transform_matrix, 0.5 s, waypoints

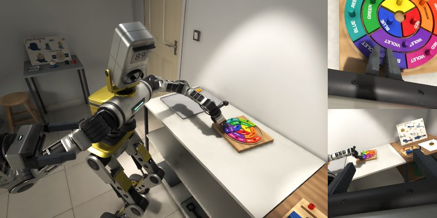R 162 -399 451, 73 68 -7, 68 -73 3, 110. L 510 391 60, 57 35 -74, 53 -85 0, 11. Base. Camera 517 -623 786, -34 76 -55, 91 42 3
right matrix: 0.031 0.681 0.731 0.162 0.068 -0.731 0.678 -0.399 0.997 0.029 -0.069 0.451; gripper: 0.110
left matrix: 0.630 0.527 0.570 0.510 0.394 -0.850 0.350 0.391 0.669 0.004 -0.744 0.060; gripper: 0.011
base: 0.000 0.000 0.000

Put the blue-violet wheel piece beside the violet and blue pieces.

right matrix: 0.032 0.681 0.732 0.163 0.069 -0.732 0.678 -0.398 0.997 0.029 -0.070 0.451
left matrix: 0.636 0.529 0.562 0.510 0.393 -0.849 0.354 0.391 0.664 -0.004 -0.748 0.052; gripper: 0.000
